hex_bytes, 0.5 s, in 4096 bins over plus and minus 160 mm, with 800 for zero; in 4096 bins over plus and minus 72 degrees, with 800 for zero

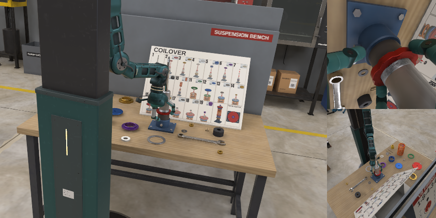R 44 610 1445, 24 87 44, 42 -50 76, 74, tips 0 -34 150, 44 25 152, -44 25 153. Base. Camera 692, 3 37 93, 100 -9 0

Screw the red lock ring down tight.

8E084F8357FE547CB0999800800800800800800800800800800800800
